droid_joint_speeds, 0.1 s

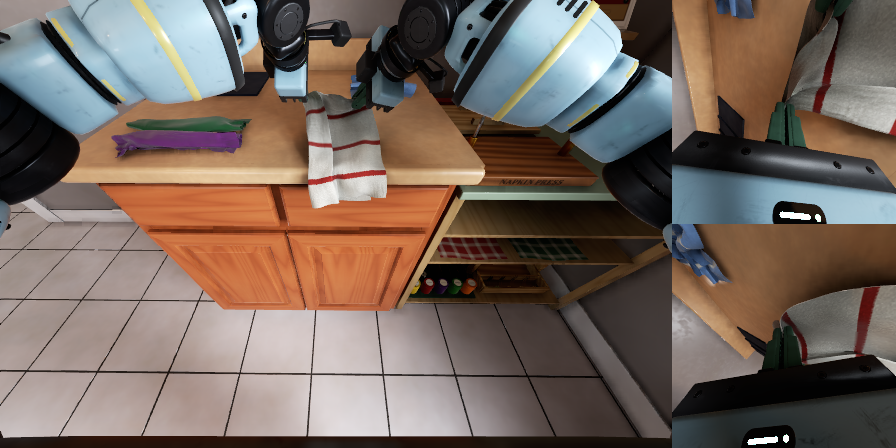R joints 132 20 -78 71 74 -62 -45, 744 -46 973, 62 37 -69, -75 0 -66, 3. L joints 139 13 -87 65 65 -73 143, 759 71 982, 69 -3 -73, -73 2 -69, 2. Torso joints 258. Base. Head 0 49. Camera 236 0 1156, 66 0 -75, 0 -100 0

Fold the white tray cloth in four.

[-0.05, -0.15, 0.01, -0.34, 0.02, 0.08, -0.21, 0.96, -0.09, -0.13, 0.01, -0.33, -0.02, 0.13, -0.17, 1.00, 0.000, 0.000, 0.000, 0.00, 0.00, 0.00]
